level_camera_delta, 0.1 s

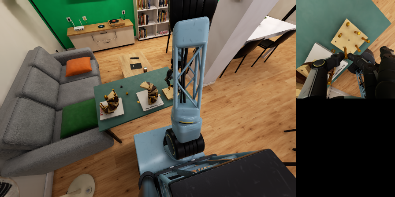R 217 714 641, 0 100 1, 83 0 -55, 5, tips 0 -15 175, 30 107 171, 0 14 178, -30 107 170. Base. Camera 1639, 0 83 56, 100 0 0

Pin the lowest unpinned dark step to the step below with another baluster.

R448478477498500499495t500517492i500496502m500472486r500496503 B500500500
